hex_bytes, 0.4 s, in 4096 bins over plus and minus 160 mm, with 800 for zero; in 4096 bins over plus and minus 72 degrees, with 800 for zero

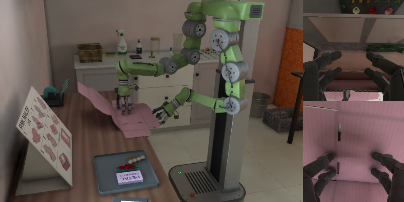R -152 658 1566, -1 100 -1, 38 -1 -92, 71, tips 19 -44 146, 18 43 146, -18 44 147, -18 -44 147. L 22 717 1533, -78 59 -21, 25 -1 -97, 46, tips 19 31 147, 18 -31 147, -18 -31 147, -18 31 147. Base. Camera 1475, 1 36 93, 100 -2 0

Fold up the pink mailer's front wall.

80080080080080080063B8008008008008117FF8008008008008008007F18057D5800800800A23800800800800800800800800800800800800800800800
